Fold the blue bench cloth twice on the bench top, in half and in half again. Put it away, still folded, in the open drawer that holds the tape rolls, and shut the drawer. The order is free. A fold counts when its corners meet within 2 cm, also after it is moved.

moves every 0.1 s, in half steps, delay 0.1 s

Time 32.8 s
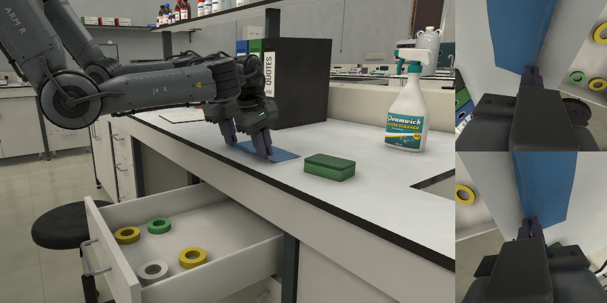C517 R524559442525595516580470552016e432516391 L503559476525595516420530448012e407511502

hold
hold
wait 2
R500486502500504502503 L498492502
R500472502502512502506 L496482506500500500504
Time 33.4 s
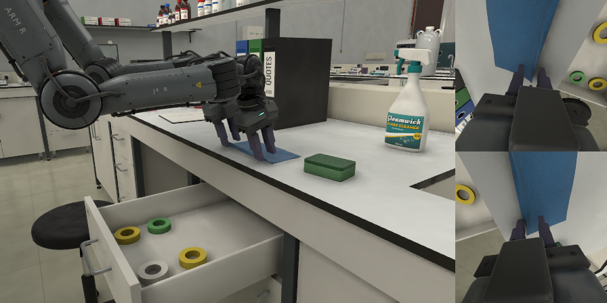C517 R524559442525595516580470552030e432516391 L503559476525595516420530448030e407511502

R504462510504524504500 L493468514
R505460518504536510507 L489458521500500500507
R508472532503546514500 L482456539502500498500
R510488541503552518500 L473464559502500498505
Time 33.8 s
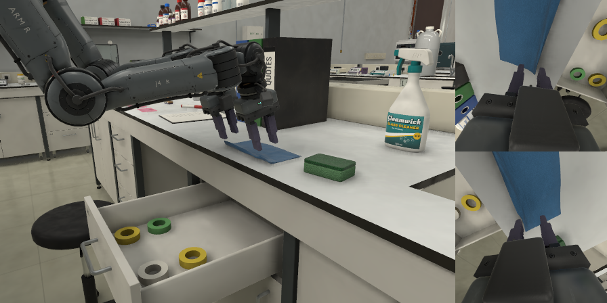C517 R525551444524596514589473536037e434514395 L502552478525595516420530448035e405512501

R510496543501556518500 L466474572502500498500
R510498545501556518503 L466482576502500496500
R508500544501556518500 L466484576502502496500
R504502542501556518500 L466484576504500496505
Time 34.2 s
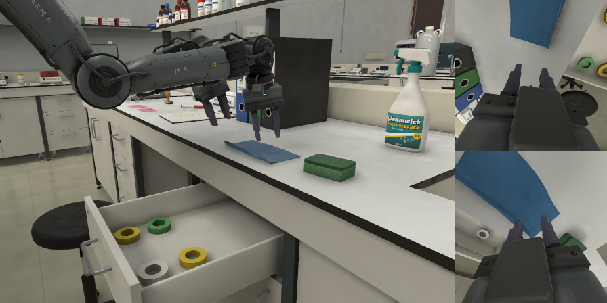C517 R527550454515599508599486495040e443508402 L495546493528594517421533449040e396516505

R500506534501556514500 L466484574
R497508524500556510500 L468484575502500498500
R491510520498556508500 L466484574502502496500
R489512517498556508500 L466486572502500496504
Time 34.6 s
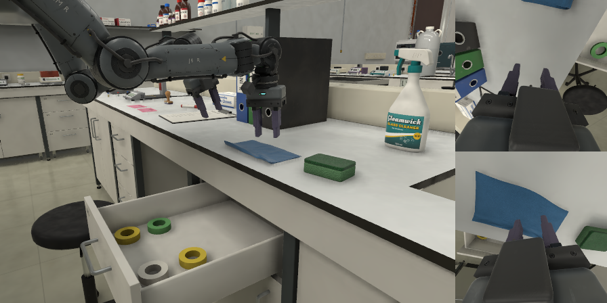C517 R528551462506600504588497453040e449501410 L488542511530593519421536450045e387519506

R489512517498554506500 L471488563502500498500
R491510516498548506500 L480488551502500498500
R494508510500534504500 L486490535502500498500
R496504506500520502500 L491496522
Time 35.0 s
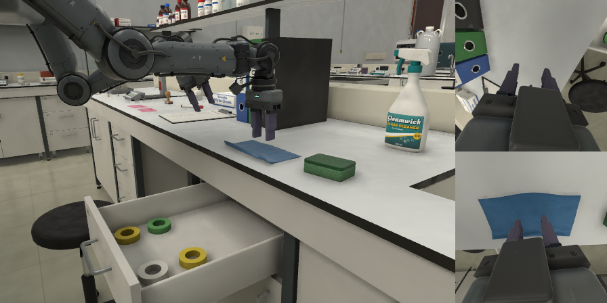C517 R525554465501600500561500421040e450497415 L481539525532592520422538451049e382521504

R498502502500508502500 L496500510
hold
R500500500500500500500
hold
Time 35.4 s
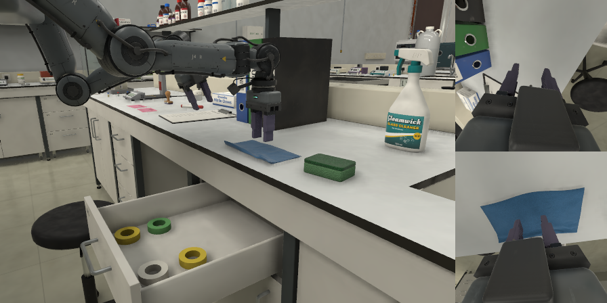C517 R525554466500600501554501416040e451496416 L480538528533592520422539451049e381521504

hold
R502504498
R502510498
R502512498
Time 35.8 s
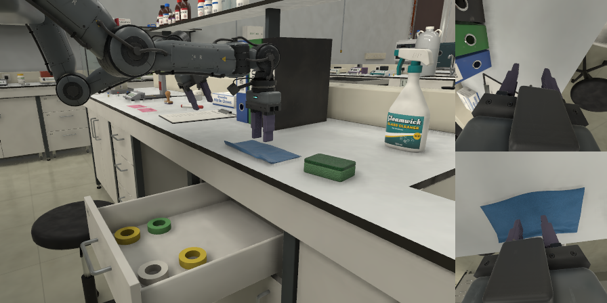C517 R525554466500600500554501416040e451496416 L480538528533592521422539451049e381521504

R502510498500498500500
R502510496
R502510496
R500512496498500500500
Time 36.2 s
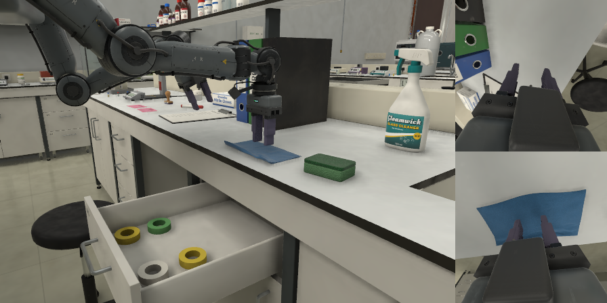C517 R525557466500600500554501416040e451496416 L480538528533592521422539451049e381521504

R502510498
R502510498500498500500e502492508
R502510498e502494508
R500510498
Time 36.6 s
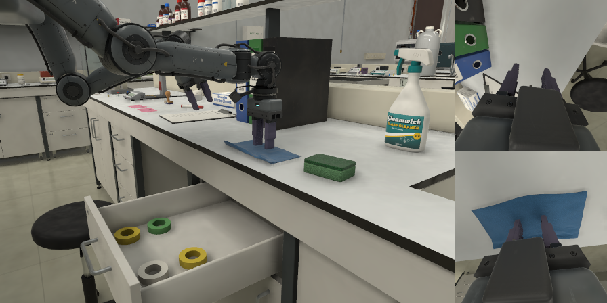C517 R526560465500600500555500416040e451495417 L480538528533592521422539451049e381521504

R500510498
R500512500
R500510502
R500500500
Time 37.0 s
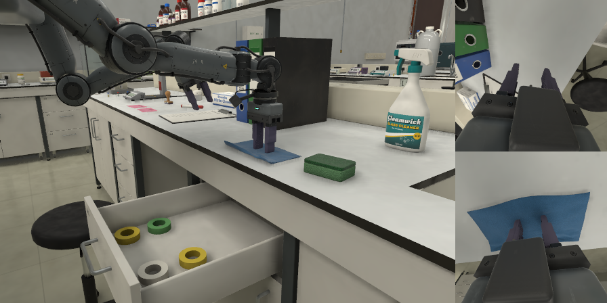C517 R526562465500600500555500417040e451494417 L480538528533592521422539451049e381521504

hold
hold
hold
hold
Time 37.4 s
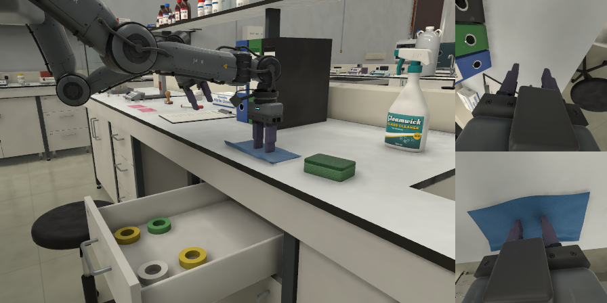C517 R526562465500600500555500417040e451494417 L480538528533592521422539451049e381521504

hold
R500504500
R500506500500500500490
R498506500500500500490
R498506500500500500490
hold
R498506500500500500490
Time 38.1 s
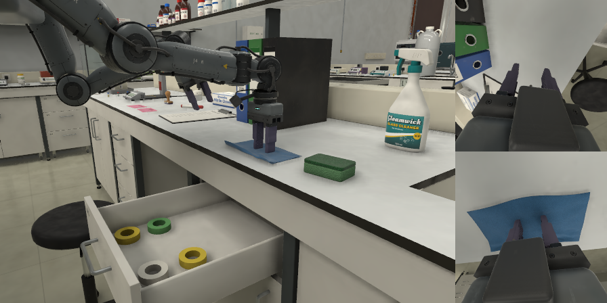C517 R526562465500600500555500417038e451494417 L480538528533592521422539451049e381521504

R498506498498500500490
R498506498498500500490
R498506498500500502490
R498506498500500502491
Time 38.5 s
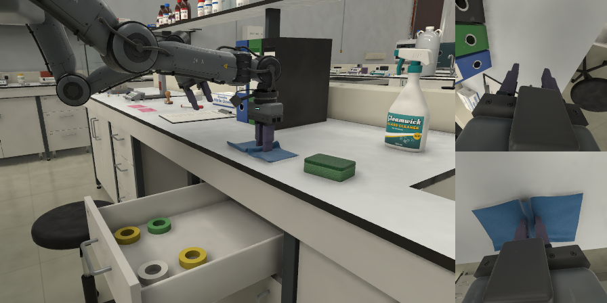C517 R526562465500600499555499417019e451494417 L480538528533592521422539451049e381521504

R496506498500500500494
R496506500500500500495
hold
hold
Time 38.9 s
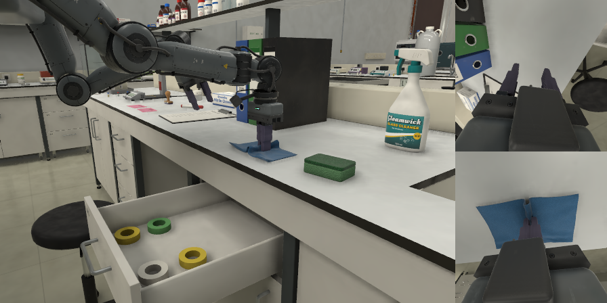C517 R526562465500600500555500417003e451494417 L480538528533592521422539451049e381521504

hold
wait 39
Re500496506
hold
R498500496500500500500e498498504
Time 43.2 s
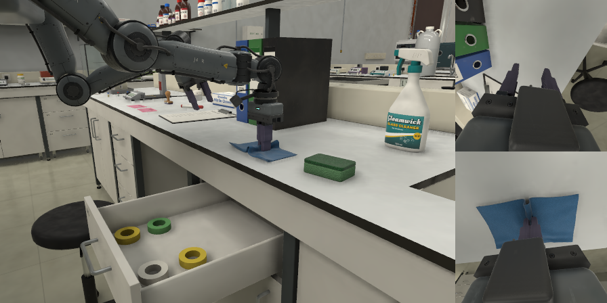C517 R526562465500600500555500417003e452493418 L480538528533592521422539451049e381521504

R503488488500500498500
R509470480502500496500
R520448469504500494500
R526436459504500492500
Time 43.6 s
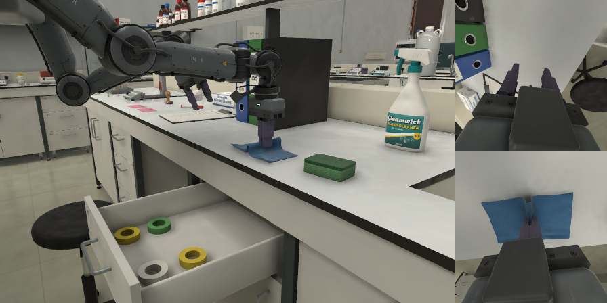C517 R527557462502600501555500417003e451495416 L480538528533592521422539451049e381521504

R528436451504500494500
R528436449504500496500
R528438451502500496500
R526448457502500496500
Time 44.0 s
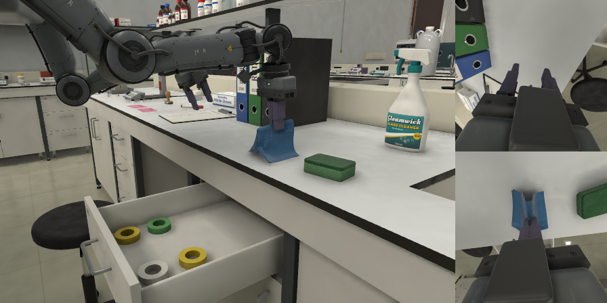C517 R534542451506600504555500417003e452499408 L480538528533592521422539451049e381521504

R519464471
R511480485500500498500e514492493
R504492494
hold
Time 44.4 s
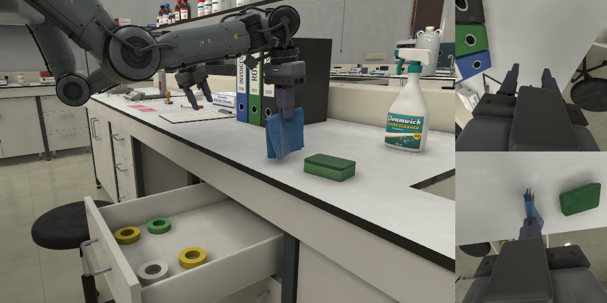C517 R537535445509599505555500417003e455498404 L480538528533592521422539451049e381521504

hold
R500500500
hold
hold
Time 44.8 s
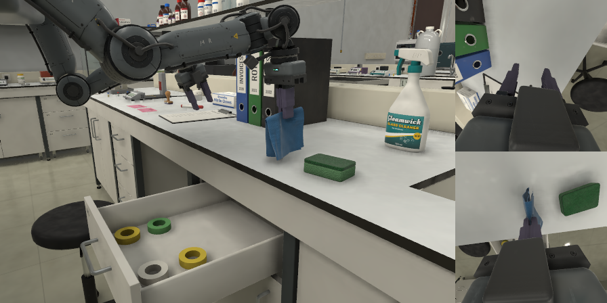C517 R537535445508600505555500417003e456498404 L480538528533592521422539451049e382521504

hold
hold
hold
hold
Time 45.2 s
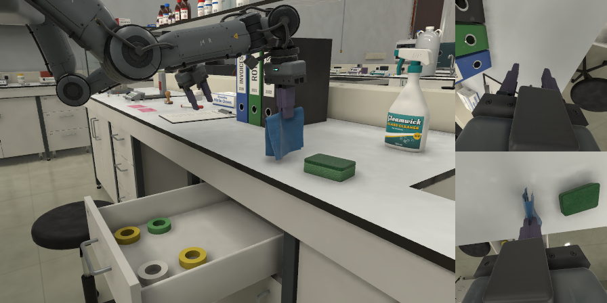C517 R537535445508600505555500417003e456498404 L480538528533592521422539451049e381521504

hold
hold
hold
hold
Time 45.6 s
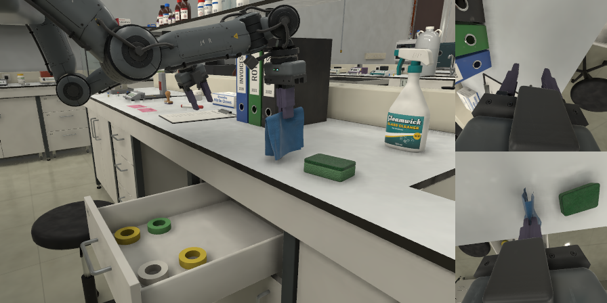C517 R537535445508600505555500417003e456498404 L480538528533592521422539451049e381521504

hold
hold
hold
hold
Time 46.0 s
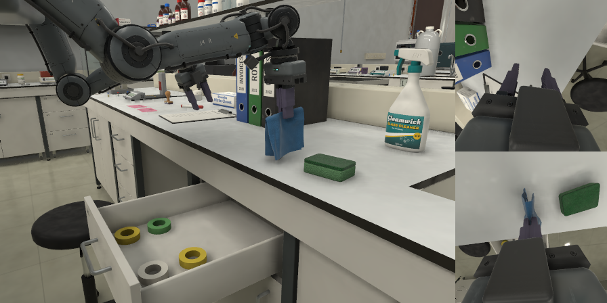C517 R537535445508600505555500417003e456498404 L480538528533592521422539451049e381521504

hold
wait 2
R494506510
R487512523
R476518539500500502500
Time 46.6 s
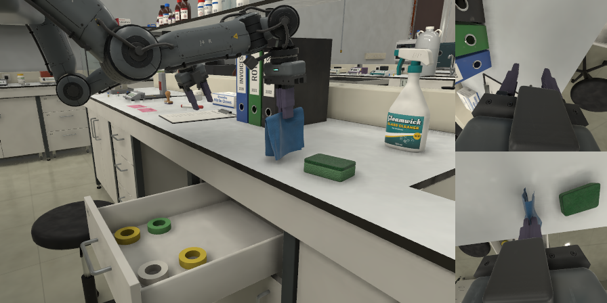C517 R537536446508600505555500417003e455498404 L480538528533592521422539451049e381521504

R470524551
R469528557498502502500
R469530557
R471532553492500498500
